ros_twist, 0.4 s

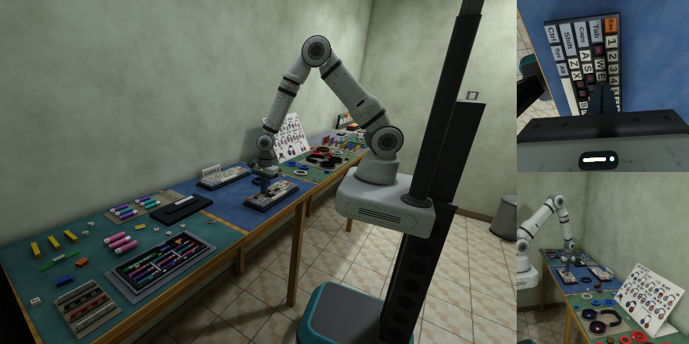R 479 131 43, 0 1 -100, 98 -18 0, 2. Base. Camera 35 1050 523, 43 -83 -36, -88 -47 3

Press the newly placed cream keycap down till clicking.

twist: {linear: {x: 0.004, y: -0.030, z: 0.071}, angular: {x: -0.01, y: 0.00, z: -0.01}}
gripper: {position: 0.025}
cmd_vel: {linear: {x: 0.000, y: 0.000}, angular: {z: 0.000}}
